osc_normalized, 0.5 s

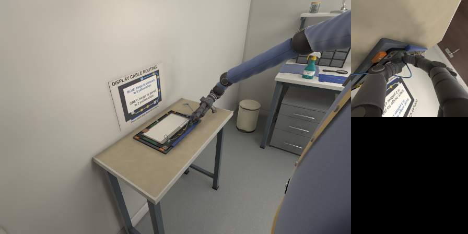R 769 -403 867, 8 90 -42, -75 33 57, 45, tips 0 -19 181, 15 -4 168, -15 102 174. Base. Camera 164 330 1468, 61 -59 -52, -72 -70 -5

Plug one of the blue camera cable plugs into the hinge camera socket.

[-0.001, -0.011, 0.006, 0.000, 0.000, 0.000, 0.60, 0.000, 0.000, 0.000, 0.000, 0.000, 0.000, 0.000, 0.000, 0.000, 0.000, 0.000, 0.000]
